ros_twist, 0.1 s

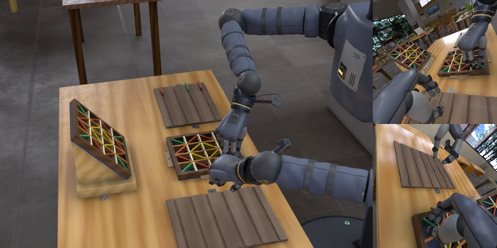R 468 15 37, 4 3 -100, 69 72 5, 10, tips 14 34 125, 23 59 125, 6 59 126, -10 43 56, -22 42 51. L 541 203 93, -1 -34 -94, -58 77 -27, 24, tips 15 -27 124, 24 -66 125, 6 -66 126, -10 -40 66, -21 -39 60. Base. Camera 832 1222 929, -16 -84 -53, -98 20 -3

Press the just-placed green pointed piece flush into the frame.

right_twist: {linear: {x: 0.007, y: -0.007, z: 0.045}, angular: {x: -0.11, y: 0.23, z: -0.30}}
right_gripper: {position: 0.013}
right_thumb: {thumb_x: 0.000, thumb_y: 0.000, thumb_z: 0.000}
right_index: {index_x: -0.001, index_y: 0.010, index_z: 0.000}
right_middle: {middle_x: 0.000, middle_y: 0.000, middle_z: 0.000}
right_ring: {ring_x: 0.000, ring_y: -0.007, ring_z: 0.019}
right_little: {little_x: 0.005, little_y: -0.003, little_z: 0.013}
left_twist: {linear: {x: 0.000, y: 0.000, z: 0.000}, angular: {x: 0.00, y: 0.00, z: 0.00}}
left_gripper: {position: 0.024}
left_thumb: {thumb_x: 0.000, thumb_y: 0.000, thumb_z: 0.000}
left_index: {index_x: 0.000, index_y: 0.000, index_z: 0.000}
left_middle: {middle_x: 0.000, middle_y: 0.000, middle_z: 0.000}
left_ring: {ring_x: 0.000, ring_y: 0.000, ring_z: 0.000}
left_little: {little_x: 0.000, little_y: 0.000, little_z: 0.000}
cmd_vel: {linear: {x: 0.000, y: 0.000}, angular: {z: 0.00}}
